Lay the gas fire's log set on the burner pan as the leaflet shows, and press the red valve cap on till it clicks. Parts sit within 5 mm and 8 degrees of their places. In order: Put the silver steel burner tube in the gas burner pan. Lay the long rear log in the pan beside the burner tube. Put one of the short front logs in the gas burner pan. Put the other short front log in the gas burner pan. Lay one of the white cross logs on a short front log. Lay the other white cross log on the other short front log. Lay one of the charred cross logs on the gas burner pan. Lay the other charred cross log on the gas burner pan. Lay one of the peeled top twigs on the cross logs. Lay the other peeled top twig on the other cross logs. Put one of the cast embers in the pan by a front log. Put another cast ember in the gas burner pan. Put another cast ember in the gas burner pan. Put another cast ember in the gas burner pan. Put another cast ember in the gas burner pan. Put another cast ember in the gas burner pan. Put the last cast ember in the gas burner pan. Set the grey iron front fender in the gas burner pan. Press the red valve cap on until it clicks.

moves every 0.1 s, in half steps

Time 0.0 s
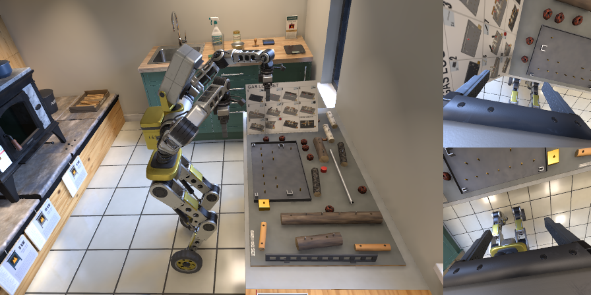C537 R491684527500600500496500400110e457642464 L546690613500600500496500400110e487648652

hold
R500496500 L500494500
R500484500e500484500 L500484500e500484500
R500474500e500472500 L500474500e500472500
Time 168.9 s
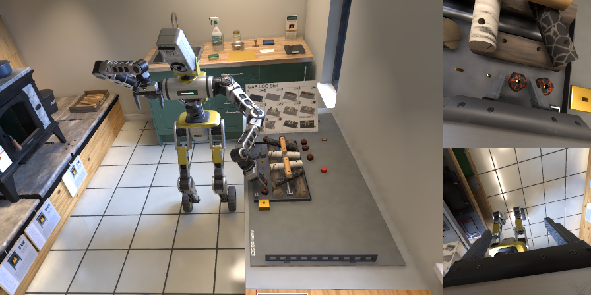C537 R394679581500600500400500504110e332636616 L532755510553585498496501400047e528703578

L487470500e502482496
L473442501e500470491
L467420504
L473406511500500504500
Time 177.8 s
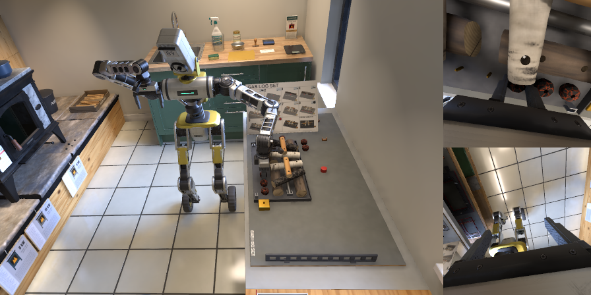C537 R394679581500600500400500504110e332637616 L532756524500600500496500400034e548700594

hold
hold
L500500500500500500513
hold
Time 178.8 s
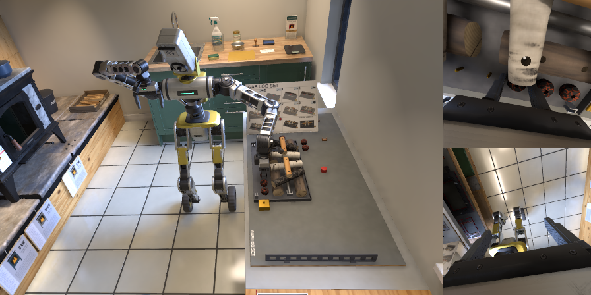C537 R394679581500600500400500504110e332637616 L532755524500600500496500400047e548700594

L501454498
L500446500
L498454499
L498470499
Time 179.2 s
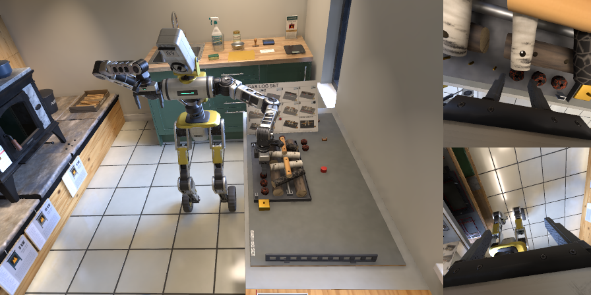C537 R394679581500600500400500504110e332637616 L532745524500600500496500400047e549697594

L500488500
L500496500
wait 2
L500500500
R500492500e500490500 L500492500e500486500
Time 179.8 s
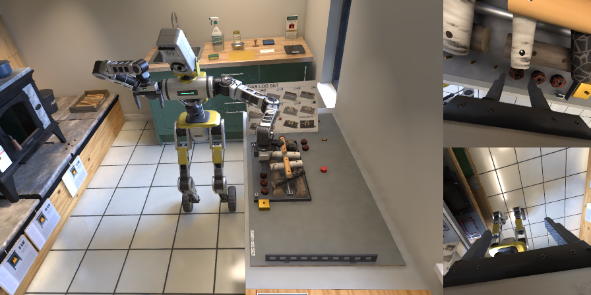C537 R394679581500600500400500504110e332637616 L532744524500600500496500400047e549696594

R500476500e500476500 L500476500e500472500
R500460500e500462500 L500460500e500460500
R500450500e502456501 L500450500e500456500
R500448500e502456501 L500448500e500454500
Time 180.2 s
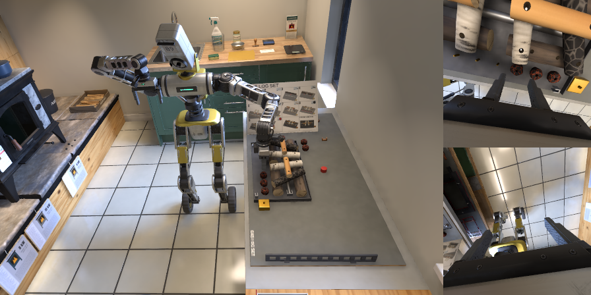C537 R394671581500600500400500504110e332630616 L532737524500600500496500400047e549689594

R500456500e500458500 L500456500e500458500
R500460500e500458500 L500460500e500458500
R500460500e500458500 L500460500e500458500
R500460500e500458500 L500460500e500460500
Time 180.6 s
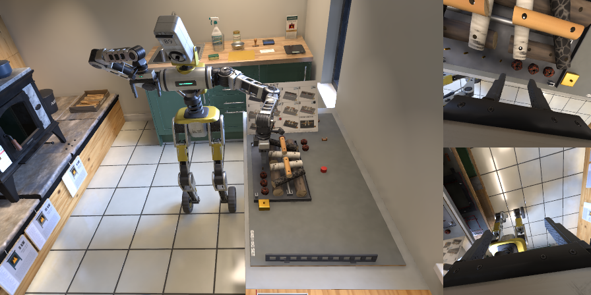C537 R394662581500600500400500504110e332620616 L532727524500600500496500400047e549680594

R500462500e498460499 L500462500e500460500
R500472500e496464498 L500472500e500464500
Re498480499
hold
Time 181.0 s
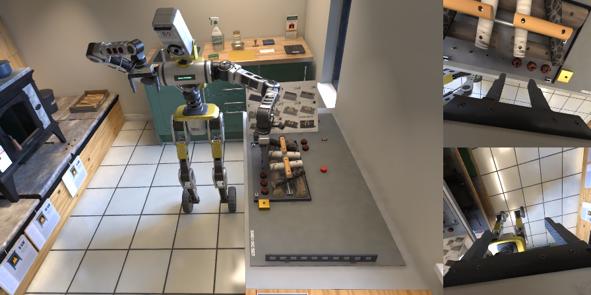C537 R394656581500600500400500504110e332613615 L532721524500600500496500400047e549673594

hold
hold
hold
L511500510
